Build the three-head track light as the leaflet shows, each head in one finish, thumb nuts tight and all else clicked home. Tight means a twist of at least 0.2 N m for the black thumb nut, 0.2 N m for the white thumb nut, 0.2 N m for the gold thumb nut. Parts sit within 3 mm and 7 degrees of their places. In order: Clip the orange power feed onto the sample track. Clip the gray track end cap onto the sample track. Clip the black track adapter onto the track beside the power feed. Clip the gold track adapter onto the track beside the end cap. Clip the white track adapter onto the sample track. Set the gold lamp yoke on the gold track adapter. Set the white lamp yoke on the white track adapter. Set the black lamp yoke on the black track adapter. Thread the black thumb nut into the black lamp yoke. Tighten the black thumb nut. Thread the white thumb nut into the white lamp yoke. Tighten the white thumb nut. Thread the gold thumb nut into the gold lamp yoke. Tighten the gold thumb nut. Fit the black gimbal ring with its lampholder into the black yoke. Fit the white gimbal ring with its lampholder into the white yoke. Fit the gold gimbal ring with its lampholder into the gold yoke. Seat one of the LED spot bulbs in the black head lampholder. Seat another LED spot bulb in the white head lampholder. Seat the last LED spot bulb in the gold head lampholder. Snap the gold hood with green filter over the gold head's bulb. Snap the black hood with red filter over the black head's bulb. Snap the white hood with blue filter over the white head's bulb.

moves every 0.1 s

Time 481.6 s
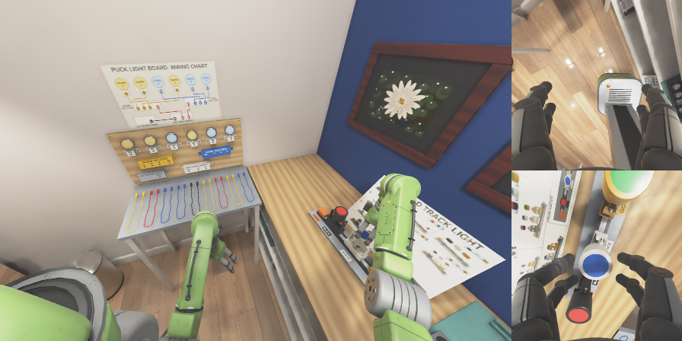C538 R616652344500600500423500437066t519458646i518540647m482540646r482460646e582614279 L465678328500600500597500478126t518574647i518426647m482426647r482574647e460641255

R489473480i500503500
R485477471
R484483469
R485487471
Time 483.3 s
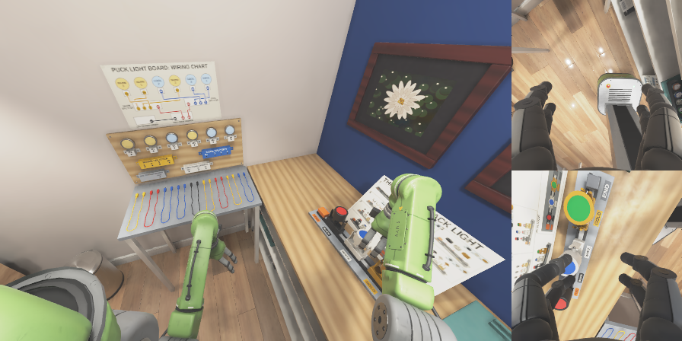C538 R607640327500600499423500436070t518457646i518543646m482543646r482457646e574604263 L466678328500600500597500478126t518574647i518426647m482426647r482574647e460641256

done
